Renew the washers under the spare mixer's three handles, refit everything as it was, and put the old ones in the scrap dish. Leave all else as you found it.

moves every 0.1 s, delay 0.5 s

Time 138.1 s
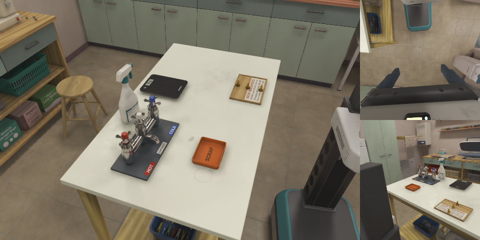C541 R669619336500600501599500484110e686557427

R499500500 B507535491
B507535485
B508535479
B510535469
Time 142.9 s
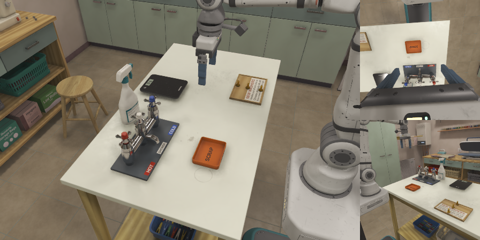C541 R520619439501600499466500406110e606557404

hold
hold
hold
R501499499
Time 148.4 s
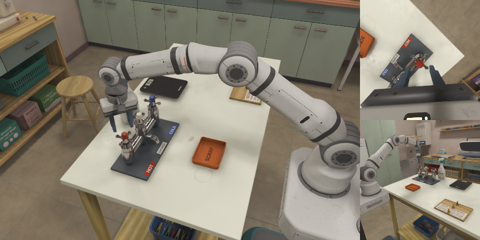C541 R448675438500600500409500459050e537599418

R500511500
hold
hold
hold
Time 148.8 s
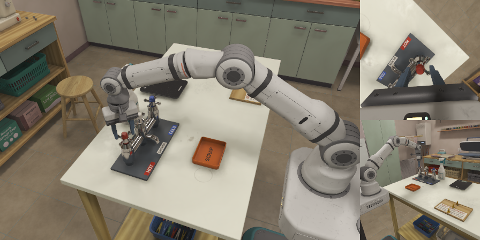C541 R448684438500600500408500460050e536601418

R501499500499500500467
hold
R500500500500500500500
hold
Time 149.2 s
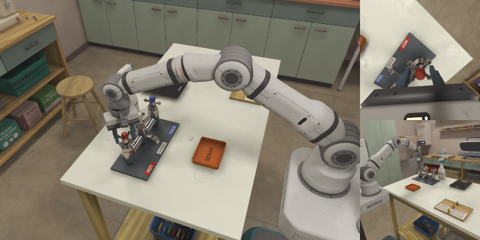C541 R448689438500600500408500460050e535603418

hold
hold
hold
hold
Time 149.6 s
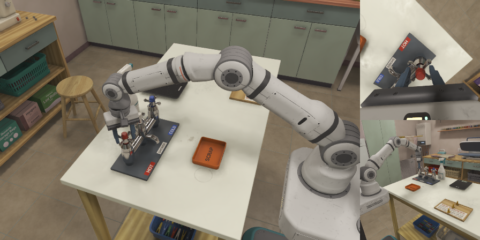C541 R448689438500600499408500460044e535603418

R501495499
R501489499
R501484499500501500500
R503482498500503500500
R506486496499507499500
R510488493500510499500
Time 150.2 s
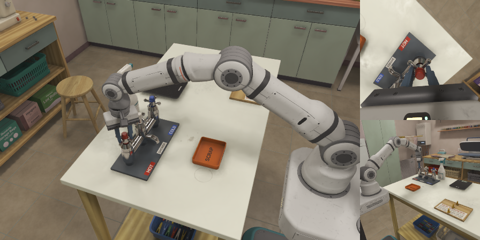C541 R448689438500600500408500460031e535603418

R517495487500514500500
R523504481500517500500
R529511477500518500500
R532515475500518500500
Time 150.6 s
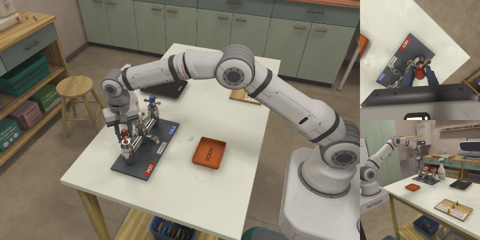C541 R449684438500600500408500462031e536601418

R534517474500519500500
R533517474499519500500
R533517474499519500500
R533517474500518500500
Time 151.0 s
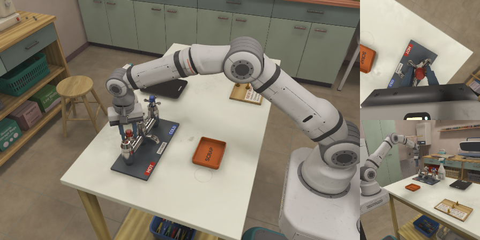C541 R455682433500600500402500480031e541594415

R533517474500518500500
R531517475499519500500
R528518478499519499500
R526520480500518499500
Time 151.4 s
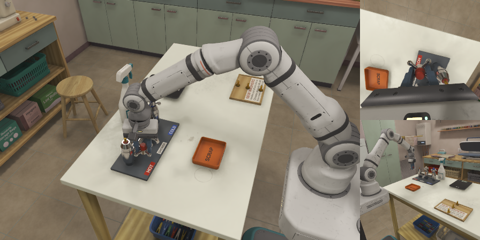C541 R468689422500600500400500507031e548585410

R523523482500518500500
R521526484500519500500
R518530487499518500500
R513532489499516500500
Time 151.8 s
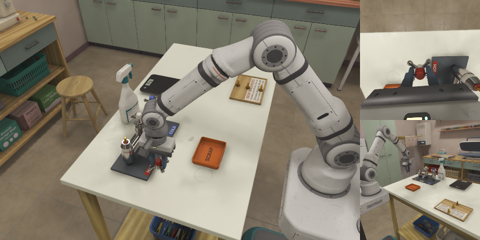C541 R481697411499600500406500533031e554580405

R508528493500512500500
R504521497500509500500
R501515500500505500500
R500510501
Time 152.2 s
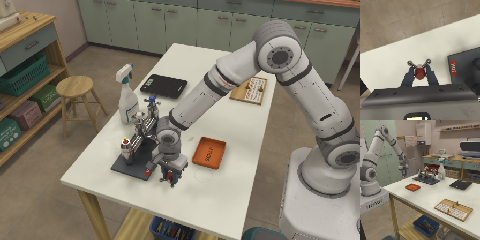C541 R491706404500600500418500557031e554579402

R500505500
hold
hold
hold
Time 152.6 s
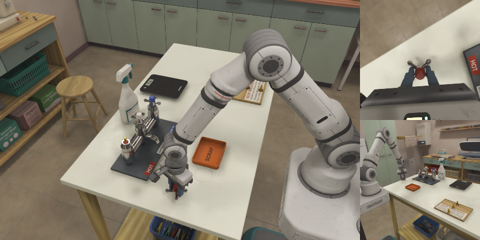C541 R495718400500600500430500571031e549584400

hold
R500501500
R500503500
R500504501
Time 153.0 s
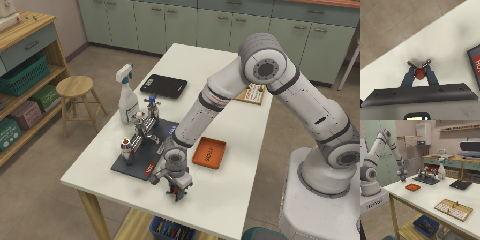C541 R495721401500600500431500572031e547585400

R500505501
R500505500
R500505500
R500500500
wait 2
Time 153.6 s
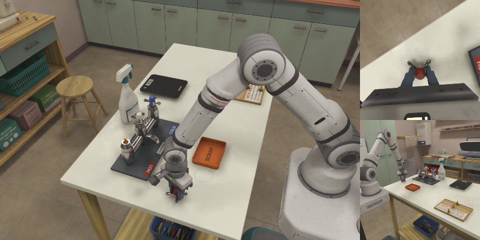C541 R495722401500600500431500572031e546586400

hold
hold
hold
R501500500500500500519
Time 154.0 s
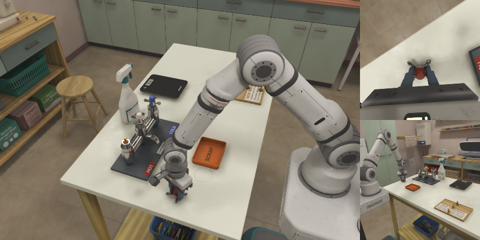C541 R495723401500600500431500572031e546587400

hold
hold
hold
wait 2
R500496500
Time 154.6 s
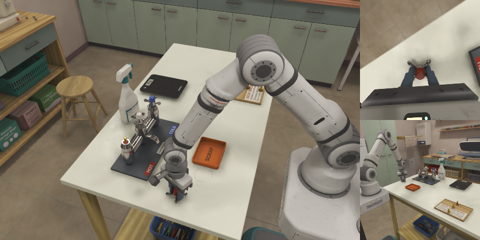C541 R495723401500600500431500572031e546586400

R500488500
R500477501500501500500
R499464503500505500500
R497457509500509500510
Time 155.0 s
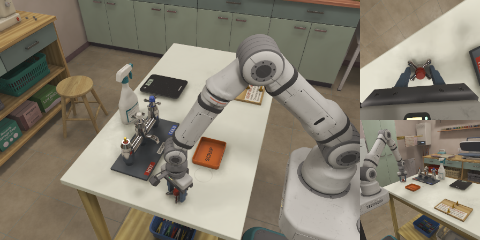C541 R495723401500600500431500572050e546586400

R493456521500511500500
R488463532500511500500
R481473539500510500500
R474481540500509500500
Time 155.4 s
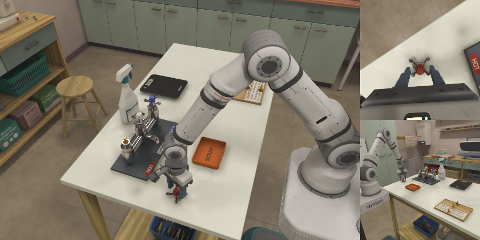C541 R495716401500600500432500573050e549584400

R465484536500509500500
R459484531500510500500
R456484527501512500500
R454484524501513500500
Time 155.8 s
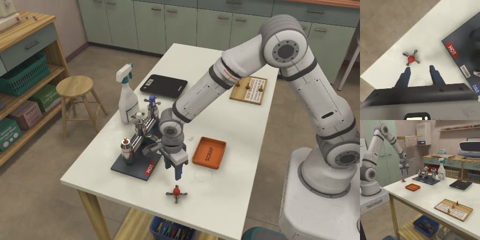C541 R491700411500600500444500583050e558576404

R453484522500512500500
R454484520500511500500
R458486518500510500500
R465488514500508501500
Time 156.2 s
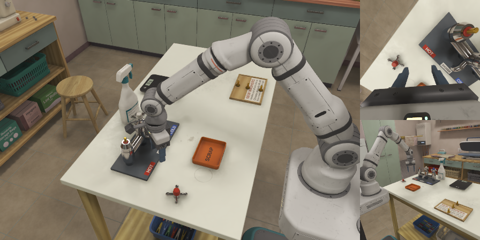C541 R477692425500600499456501590060e553581411

R475492510500505501500
R485494506500503501500
R493497502
hold
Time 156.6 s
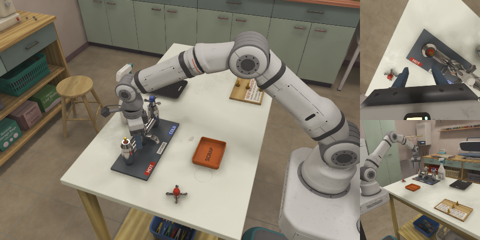C541 R458686434501600500472501596060e543591416

hold
hold
hold
R500507500501500500500
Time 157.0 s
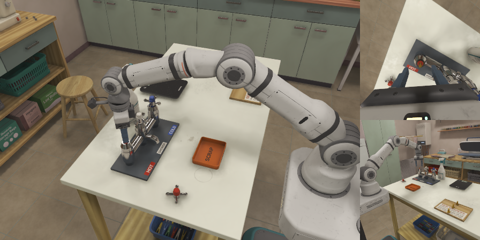C541 R448683438500600499479501598060e536601418

R500515500
R500523500
R500526500
R500525500
R500522500
R501517500
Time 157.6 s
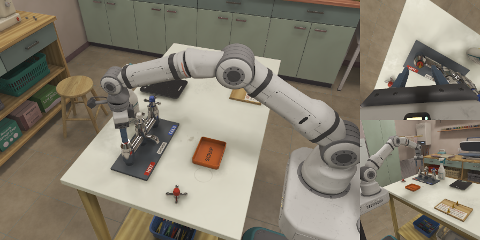C541 R448683438500600500479500598060e536601418

R500511500
R500505500
hold
hold
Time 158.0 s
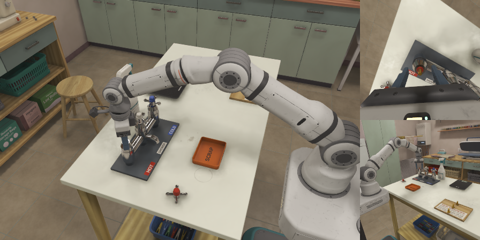C541 R448694438500600500479500598060e534605418

R501500500500500500479
hold
hold
R500499500
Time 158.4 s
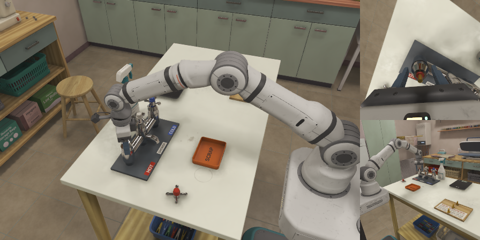C541 R448699438500600500479500598060e533607419

hold
hold
hold
hold
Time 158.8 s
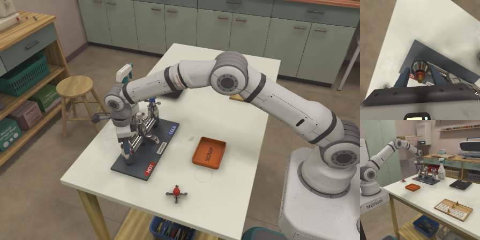C541 R448699438500600500479500598049e533607419

R500491500
R500481500
R500473500
R500471500
R501470500
R502469499
R509469496
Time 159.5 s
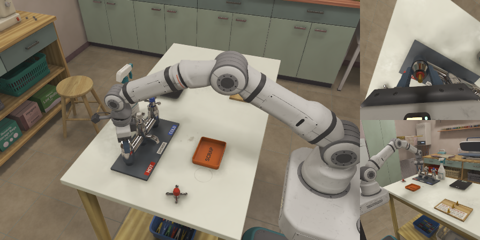C541 R448698438500600500479500598044e533606419

R518475493
R529492489500499499500
R537510486
R541525485
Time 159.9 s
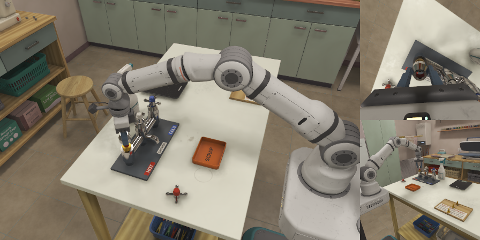C541 R448687438500600500479500598044e535602418

R541531485500499500500
R539536486
R536539487500499500500
R531544488
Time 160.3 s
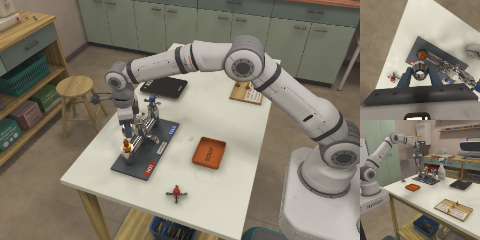C541 R455678435500600500478500598044e542593416

R527546490500499500500
R520547492
R514545495499499500500
R508537497
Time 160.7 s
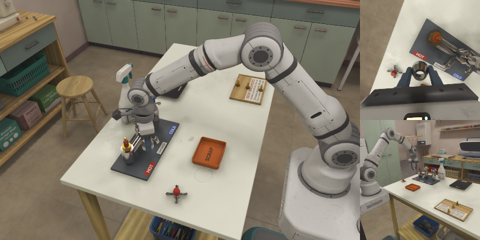C541 R471690429500600501477500597044e550584413

R504527499
R501517500
R500511500
R500505500
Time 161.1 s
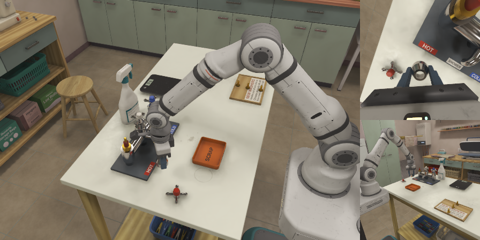C541 R483709425500600501476499597044e548586412

hold
hold
hold
R500500500
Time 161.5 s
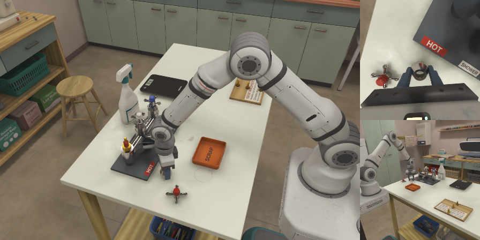C541 R485721424500600500475500597044e543591413

hold
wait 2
R500500500500500500517
hold
hold
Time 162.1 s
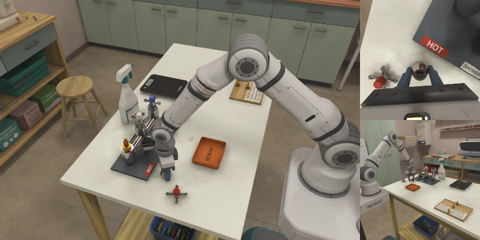C541 R485723424500600500475500597044e542592414

hold
R500499500
hold
R500495500
R500488500500499500500
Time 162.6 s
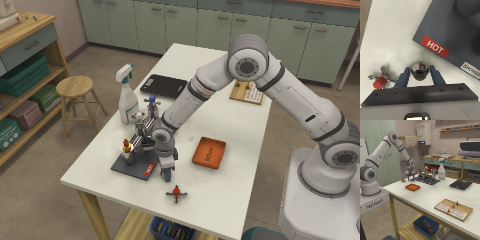C541 R485723424500600500475500597057e542592414

R498476501501497500500
R495465502501494500500
R488458504500491500485
R480457507500488500500
R473459510500487500500
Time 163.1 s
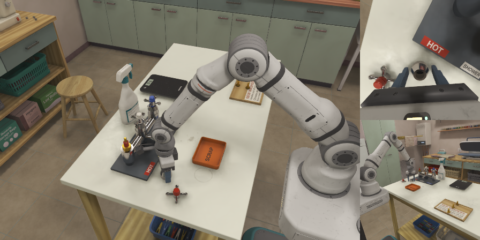C541 R485722424500600500475500597061e542592413

R468461512500486500500
R465465514500487499500
R463468515500488499500
R461470515500488500500
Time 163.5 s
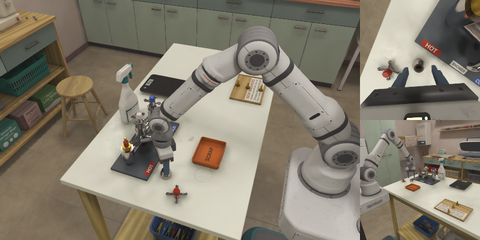C541 R482709425500600500468500595061e547586413

R461471514500488501500
R465477513500488500500
R471486511500489500500
R479498508500491500500
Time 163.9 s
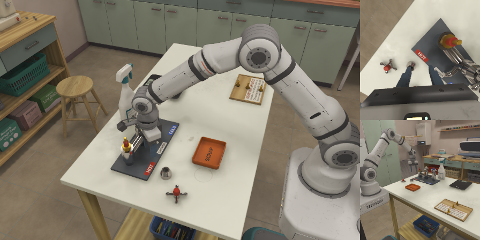C541 R470693430500600500450500587046e547587414

R489506504500494501500
R496509501500496501500
hold
R500501500
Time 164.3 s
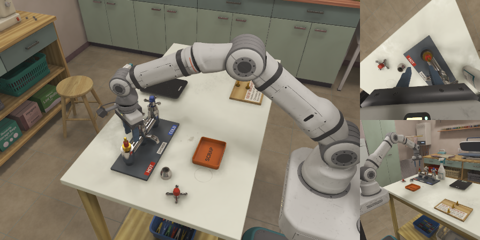C541 R454681436500600500436500577046e540595417

hold
hold
hold
R500507500
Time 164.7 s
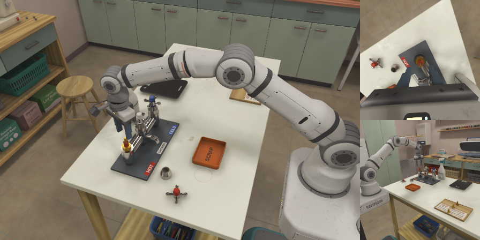C541 R448682438500600500429500570046e536601418

R500515500
R500523500
R501526500
R501526500
R500522500
R500517500
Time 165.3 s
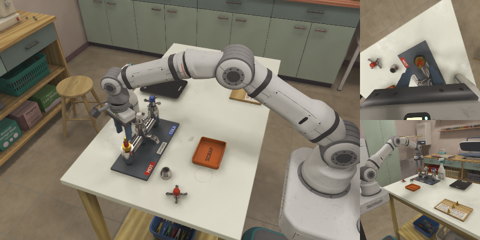C541 R448685438500600500428500570046e536601418

R500511500
R501506500
hold
R500500500
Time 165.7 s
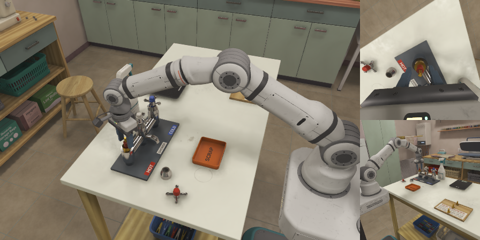C541 R448695438500600500428500570046e534605419

R500499500501500499475
hold
R500500499500500500500
hold
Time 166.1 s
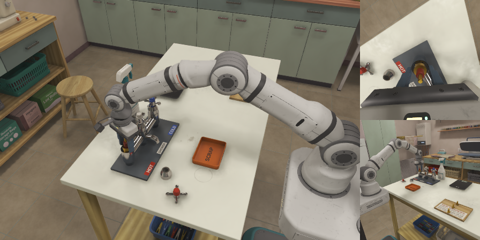C541 R448699438500600500428500570046e533607419

hold
hold
hold
hold
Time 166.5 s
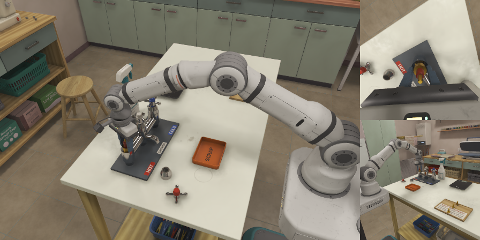C541 R448699438501600501428500570031e532607419

R500500500500487500500
R500500500500472500500
R500500500500458500500
R500500500500449500500
R500500500500444500500
R500500500500443500500
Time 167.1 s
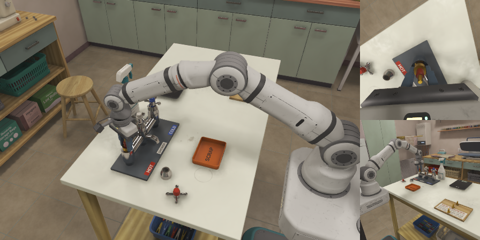C541 R448699438500600501428500569030e532607419

R500500500500443499500
R501500500501443499500
R501500500501443500500
R501500500501444499500
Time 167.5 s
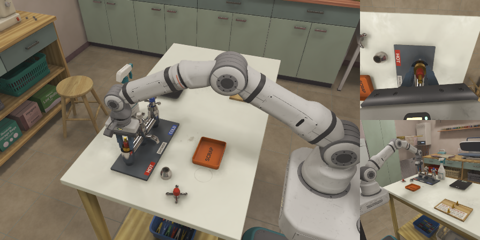C541 R448699438500600500401500514030e532607419

R501500500501444499500
R500500500501443500500
R500500500501443500500
R500500500502443500500
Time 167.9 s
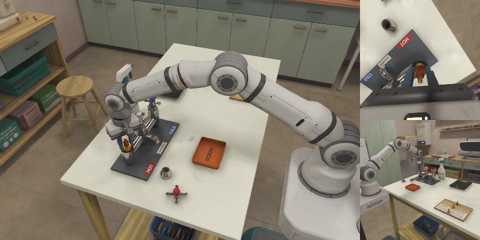C541 R448699438500600500422500438030e532607419

R500500500502444500500
R500500500502444500500
R500500500502443501500
R500500500501443501500
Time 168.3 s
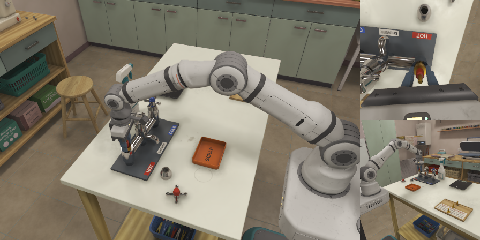C541 R448699438500600499491499400030e532607419

R500500500501443501500
R500500500501444501500
R500500500501444501500
R500500500501443501500
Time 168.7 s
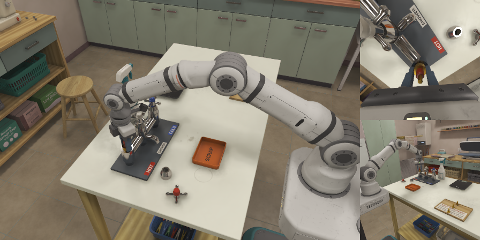C541 R448699438501600499565499424030e532608419

R500500500501443501500
R500500500501445501500
R500500500500453501500
R500500500500464501500
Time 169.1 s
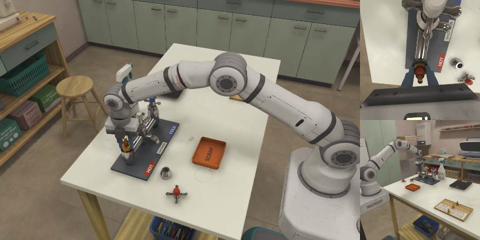C541 R448699438501600499600499495030e532608419

R500500500500479501500
hold
hold
hold
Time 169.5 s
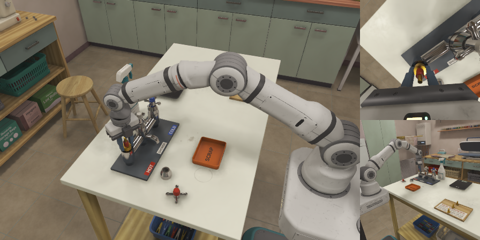C541 R448699438501600500574499568030e532607419

R500500500500500501513
hold
hold
hold
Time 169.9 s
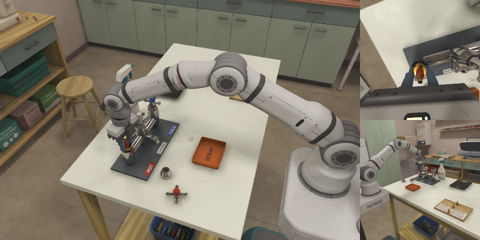C541 R448699438501600500554499584030e532607419

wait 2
R500499500500508500500
R501499500500521500500
R501500500500535500500
R500500500500548500500
